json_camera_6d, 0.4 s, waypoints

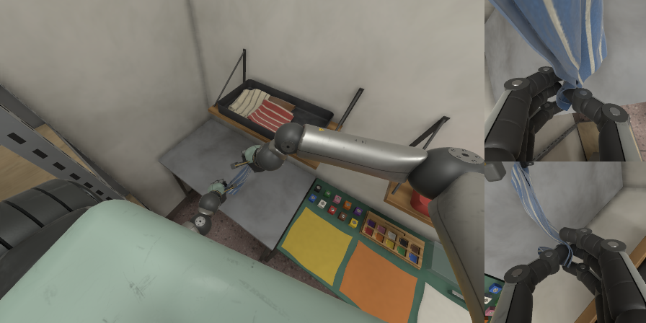R 34 -5 699, -18 3 98, -35 -94 -3, 0, tips 0 -5 143, 23 3 144, 0 12 148, -23 2 144. L -99 130 860, 7 -9 99, 39 92 6, 0, tips 0 6 143, 23 -3 144, 0 -12 147, -23 -2 144. Base. Head 23 54. Camera 913, 0 -58 -81
{"right": {"position": [0.034, -0.005, 0.699], "rotation": [-0.921, 0.346, -0.179, -0.346, -0.938, -0.031], "gripper": 0.000, "thumb": [0.000, -0.005, 0.143], "index": [0.023, 0.003, 0.144], "middle": [0.000, 0.012, 0.148], "ring": [-0.023, 0.002, 0.144]}, "left": {"position": [-0.099, 0.130, 0.860], "rotation": [0.917, -0.384, -0.104, 0.391, 0.919, 0.055], "gripper": 0.000, "thumb": [0.000, 0.006, 0.143], "index": [0.023, -0.003, 0.144], "middle": [0.000, -0.012, 0.147], "ring": [-0.023, -0.002, 0.144]}, "base": [0.000, 0.000, 0.000], "head": [0.397, 0.950]}

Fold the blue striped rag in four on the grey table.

{"right": {"position": [0.051, 0.020, 0.703], "rotation": [-0.980, 0.105, -0.170, -0.112, -0.993, 0.032], "gripper": 0.000, "thumb": [0.000, 0.003, 0.139], "index": [0.023, 0.002, 0.144], "middle": [0.000, 0.002, 0.144], "ring": [-0.023, 0.001, 0.144]}, "left": {"position": [-0.116, 0.117, 0.861], "rotation": [0.983, -0.184, -0.015, 0.184, 0.983, -0.014], "gripper": 0.000, "thumb": [0.000, -0.001, 0.139], "index": [0.023, -0.002, 0.144], "middle": [0.000, -0.002, 0.144], "ring": [-0.023, -0.002, 0.144]}, "base": [0.000, 0.000, 0.000], "head": [0.395, 0.948]}
